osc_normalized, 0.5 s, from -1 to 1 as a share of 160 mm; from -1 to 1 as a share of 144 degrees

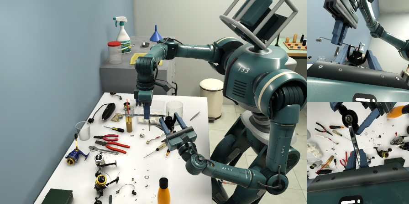R 508 42 1022, 0 0 -100, 32 95 0, 12. L 426 71 1008, 22 -88 43, -97 -20 9, 56. Base. Camera 691 967 1609, -19 -85 -49, -97 23 -2

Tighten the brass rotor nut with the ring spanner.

[-0.231, -0.294, 0.003, -0.004, 0.004, -0.290, 1.00, 0.000, 0.000, 0.000, 0.000, 0.000, 0.000, 0.16, 0.000, 0.000, 0.000]
